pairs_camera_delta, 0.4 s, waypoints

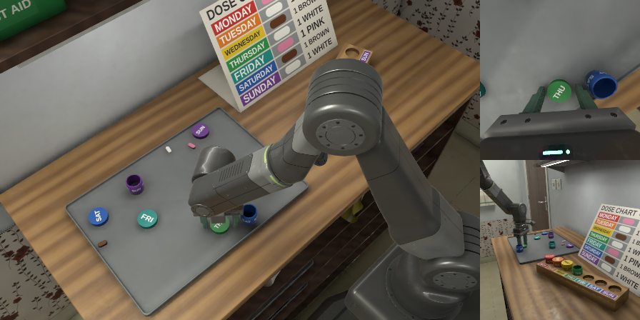R -47 148 1122, 2 58 81, 100 -3 0, 60. Base. Camera 1856, -2 -58 -81

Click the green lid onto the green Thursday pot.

position x=+0 y=+0 z=+0 rotation rx=-0.4 ry=-0.1 rz=+0.1 grip=-40 | base forward=+0 left=+0 turn_left=+0.0
